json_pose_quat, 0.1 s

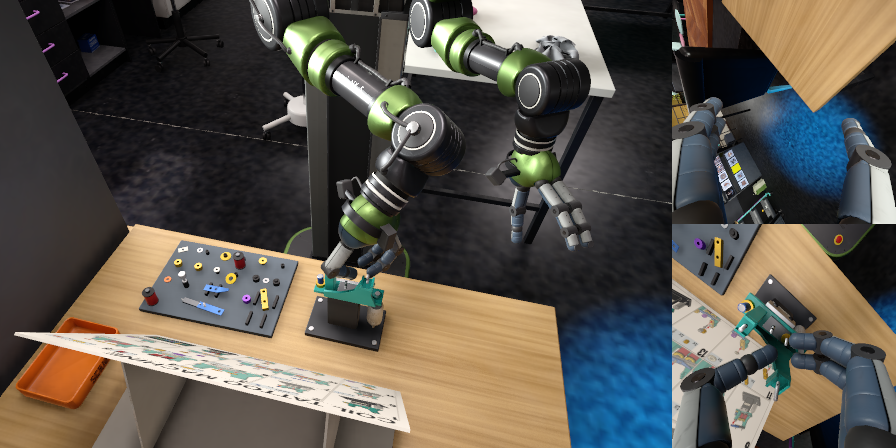R 538 120 995, 3 -8 -100, -69 72 -8, 12, tips 0 -15 130, 12 14 131, -12 14 131. L 413 404 1008, 61 33 -72, -63 -34 -69, 126, tips 0 75 145, 12 -74 147, -12 -74 147. Base. Camera 952 165 1533, -68 -13 -72, -20 98 1
{"right": {"position": [0.538, 0.120, 0.995], "rotation": [0.001, 0.374, -0.927, 0.044], "gripper": 0.012, "thumb": [0.000, -0.015, 0.130], "index": [0.012, 0.014, 0.131], "middle": [-0.012, 0.014, 0.131]}, "left": {"position": [0.413, 0.404, 1.008], "rotation": [0.322, -0.797, 0.474, -0.191], "gripper": 0.126, "thumb": [0.000, 0.075, 0.145], "index": [0.012, -0.074, 0.147], "middle": [-0.012, -0.074, 0.147]}, "base": [0.000, 0.000, 0.000]}

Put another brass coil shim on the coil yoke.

{"right": {"position": [0.522, 0.085, 1.021], "rotation": [0.008, 0.394, -0.918, 0.039], "gripper": 0.011, "index": [0.012, 0.013, 0.131], "middle": [-0.012, 0.014, 0.130]}, "left": {"rotation": [0.323, -0.797, 0.474, -0.190]}}
